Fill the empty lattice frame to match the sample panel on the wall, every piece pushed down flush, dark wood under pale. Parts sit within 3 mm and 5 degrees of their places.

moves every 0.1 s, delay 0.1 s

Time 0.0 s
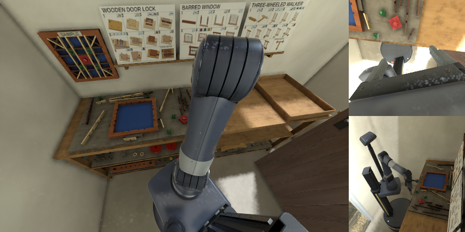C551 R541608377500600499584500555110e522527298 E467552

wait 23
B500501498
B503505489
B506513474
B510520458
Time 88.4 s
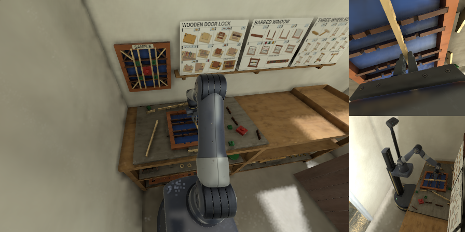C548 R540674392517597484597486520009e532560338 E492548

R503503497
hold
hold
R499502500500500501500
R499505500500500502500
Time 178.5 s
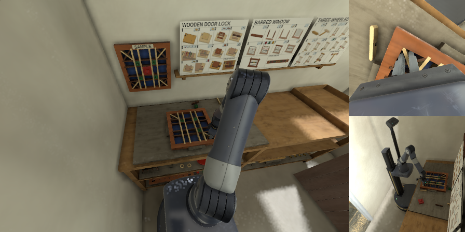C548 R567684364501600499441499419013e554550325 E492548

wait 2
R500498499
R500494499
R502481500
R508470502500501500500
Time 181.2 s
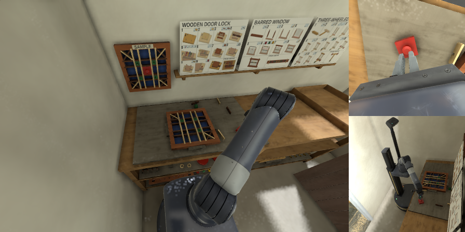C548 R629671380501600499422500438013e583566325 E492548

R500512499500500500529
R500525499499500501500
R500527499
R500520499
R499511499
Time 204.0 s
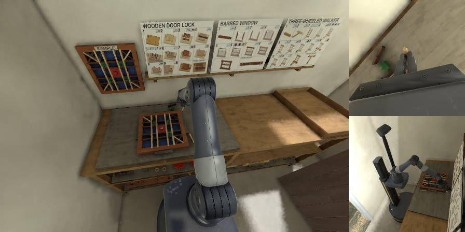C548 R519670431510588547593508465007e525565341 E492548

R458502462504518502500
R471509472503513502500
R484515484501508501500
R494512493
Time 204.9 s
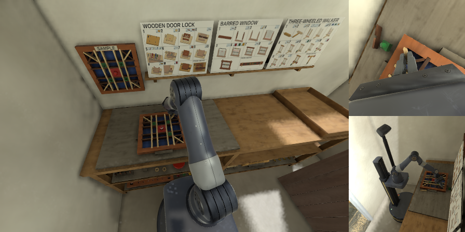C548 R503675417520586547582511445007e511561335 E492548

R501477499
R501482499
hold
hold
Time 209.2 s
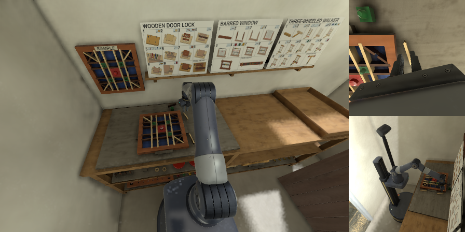C548 R522674420500600500590500543020e529573346 E492548

hold
R500499499
hold
hold
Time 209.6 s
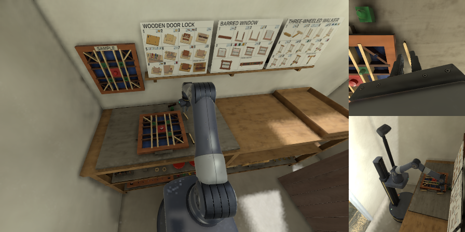C548 R522674420500600500590500543020e529573346 E492548

R500513499
R500525499
R500527499
R500521500
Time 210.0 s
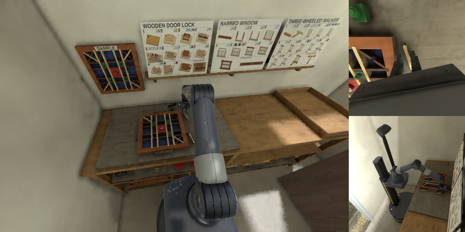C548 R522682420500600500590500543020e529576348 E492548

R500511499
R500503499
hold
hold
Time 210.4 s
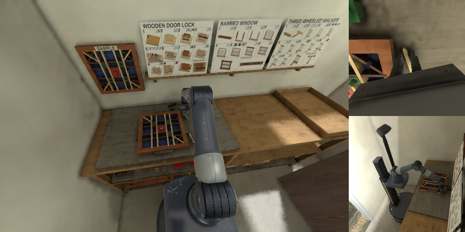C548 R522686420500600500590500543020e528579350 E492548

hold
hold
R501498499
hold
R501499499
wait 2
R500499499500501500480
hold
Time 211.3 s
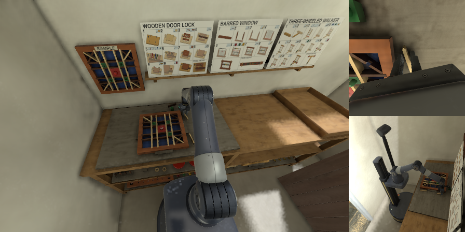C548 R522686420500600500590500543020e529579349 E492548

hold
hold
hold
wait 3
R501484499
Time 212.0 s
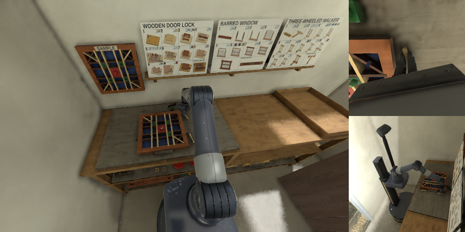C548 R522686420500600500591500542007e528579349 E492548

R499470499501502501500
R491465497501513502500
R482472495501526504500
R475482495503536505500
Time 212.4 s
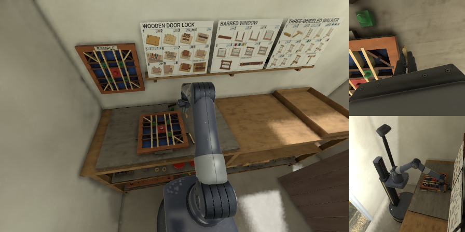C548 R520674419498600502596501529007e528573346 E492548

R471492494504543505500
R471498493505544505500
R472501494506542505500
R480508495505532503500
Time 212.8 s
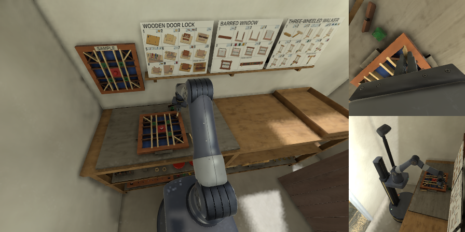C548 R507671417495599511594508467007e523566341 E492548

R488515497503520502500
R495512498501510501500
hold
hold
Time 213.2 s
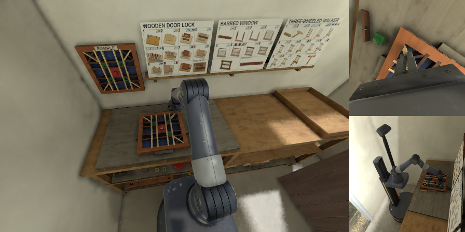C548 R502676416497599516582512444007e519566341 E492548

hold
R500503499
R500507499
R499506498
R499503497500501500500
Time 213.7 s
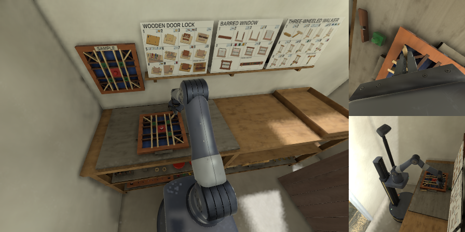C548 R502678416497599516582512444007e519567341 E492548

R501501497500503499500
R502501497499505499500
R501501498498502497500
R499501500496498495500
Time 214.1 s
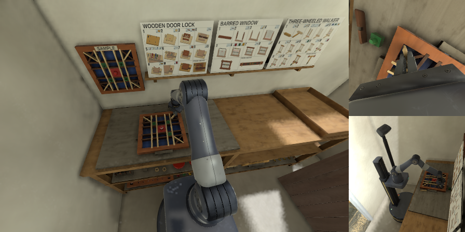C548 R502679415498599516580511440007e518567341 E492548

R499504500493498495500
R501506500492500497500
R501506500495501499500
R501504500
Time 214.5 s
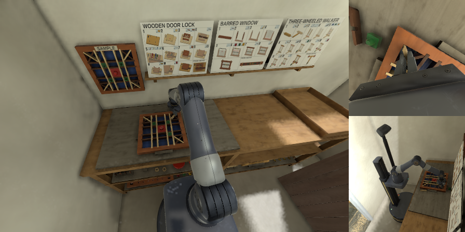C548 R502680416504600507581500441007e516572344 E492548

R502501501
R503500502500500501500
R503501502499500501500
R502501501499500501500
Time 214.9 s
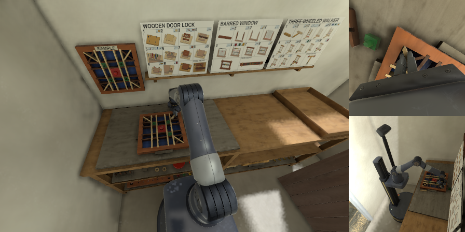C548 R502682416504600505580500441007e517574345 E492548

R501502500499500501500
R501503500498500502500
hold
R501500499
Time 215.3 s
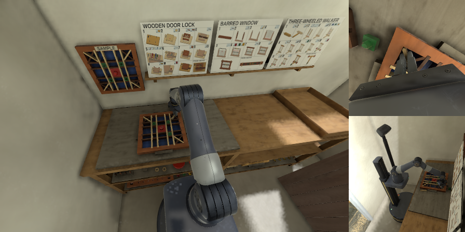C548 R502683416502600501580499441007e517576347 E492548

hold
hold
R500503499
R500506498499500500500
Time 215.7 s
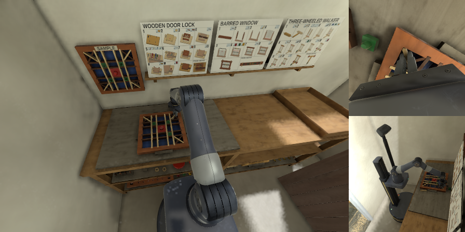C548 R502683416501600501580500441007e518576346 E492548

R500505498
hold
hold
R500502499500500500510
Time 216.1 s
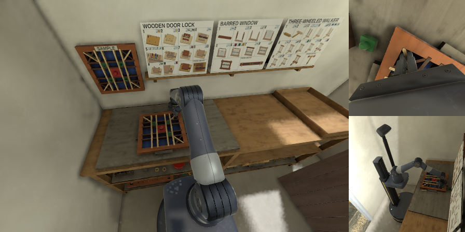C548 R502684416501600500580499441007e517577347 E492548

R500502499500500500506
hold
hold
hold
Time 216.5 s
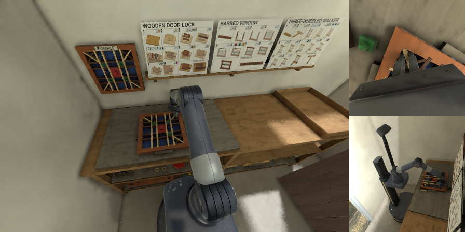C548 R502685416501600500580499441013e517578347 E492548

hold
R501497499
R501494499
R500482500
R499470503501496500500
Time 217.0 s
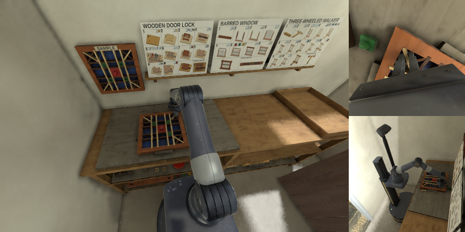C548 R502683416501600500580499441013e517577347 E492548

R495469516505482500500
R491476529509468500500
R489486537511460499500
R489493536511460497500
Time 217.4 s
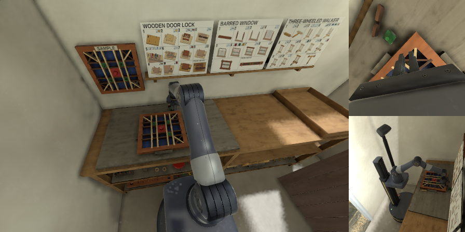C548 R499672425499600509596503471013e517574345 E492548

R491497529509468496500
R494497520507478497500
R497498510504488499500
R499498502502496500500
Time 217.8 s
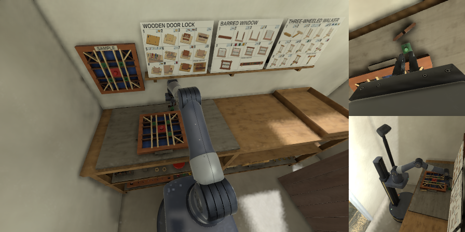C548 R495671436497598520599500514013e516580348 E492548

R501499500
hold
R501502499500500500515
R501512501
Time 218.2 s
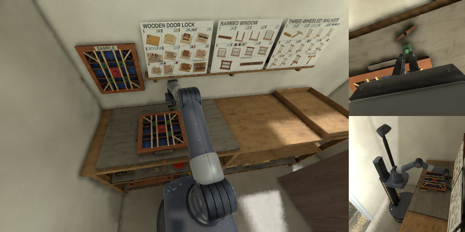C548 R495671437497598521599500515013e516580348 E492548

R500523504
R500526505
R500521504
R500511502
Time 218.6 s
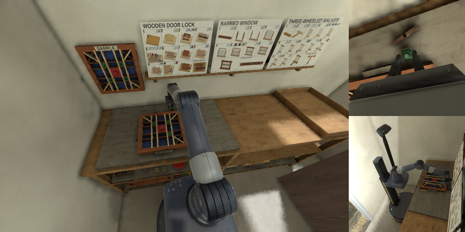C548 R495680438497598521599500515028e515587350 E492548

hold
hold
R501499499501500500472
hold
